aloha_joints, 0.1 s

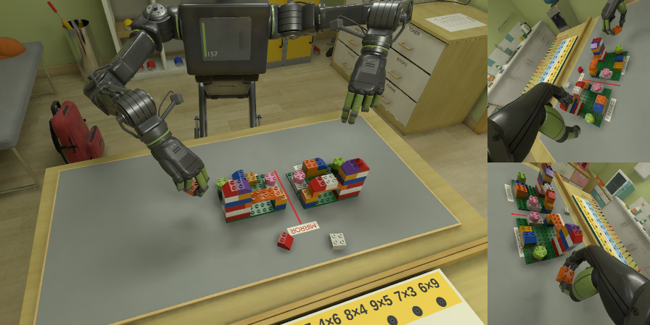R joints 74 26 -54 72 77 -77 -17, 603 -97 98, 0 -1 -100, 57 82 -1, 25, tips 15 28 124, 24 68 125, 6 69 125, -10 42 56, -22 41 51. L joints 128 70 -109 107 99 -66 12, 476 306 211, 1 1 -100, -91 42 0, 48, tips 14 -15 125, 24 -78 125, 7 -78 125, -10 -41 66, -22 -39 59. Torso joints 307. Base. Camera 1094 -3 673, -70 5 -71, 6 100 1
[2.240, 1.227, -1.909, 1.859, 1.724, -1.157, 0.206, 0.50, 0.014, -0.015, 0.125, 0.024, -0.078, 0.125, 0.007, -0.078, 0.125, -0.010, -0.041, 0.066, -0.022, -0.039, 0.059, 1.286, 0.448, -0.938, 1.261, 1.336, -1.337, -0.303, 0.26, 0.015, 0.028, 0.124, 0.024, 0.068, 0.125, 0.006, 0.069, 0.125, -0.010, 0.042, 0.056, -0.022, 0.041, 0.051, 0.307, 0.000, 0.000, 0.000]

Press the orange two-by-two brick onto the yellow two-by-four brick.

[2.173, 1.051, -1.944, 1.690, 1.670, -1.067, 0.312, 0.50, 0.015, -0.015, 0.124, 0.023, -0.078, 0.125, 0.006, -0.078, 0.125, -0.010, -0.041, 0.066, -0.021, -0.039, 0.059, 1.332, 0.438, -0.943, 1.313, 1.305, -1.373, -0.167, 0.11, 0.019, 0.065, 0.107, 0.021, 0.047, 0.118, 0.005, 0.050, 0.117, -0.010, 0.043, 0.056, -0.021, 0.041, 0.051, 0.308, 0.000, 0.000, 0.000]
